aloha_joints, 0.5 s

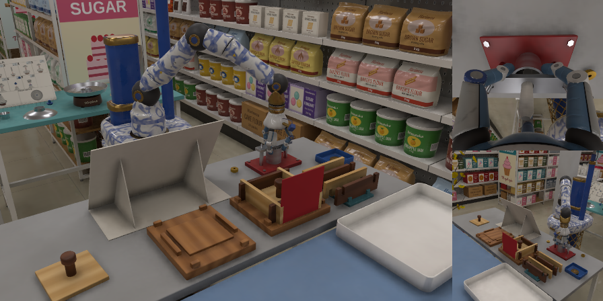R joints -31 41 9 84 -5 56 162, 475 329 74, -3 2 -100, -52 -86 0, 55, tips 0 -33 146, 29 18 146, -34 20 146. Torso joints 507. Base. Camera 1561 -616 700, -76 51 -41, 56 83 -1
[-0.544, 0.709, 0.163, 1.475, -0.083, 0.977, 2.829, 0.39, 0.000, -0.033, 0.146, 0.029, 0.018, 0.146, -0.034, 0.020, 0.146, 0.507, 0.000, 0.000, 0.000]

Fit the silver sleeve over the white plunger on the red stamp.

[-0.542, 0.704, 0.164, 1.477, -0.081, 0.979, 2.828, 0.43, 0.000, -0.036, 0.146, 0.032, 0.020, 0.146, -0.036, 0.022, 0.147, 0.507, 0.000, 0.000, 0.000]
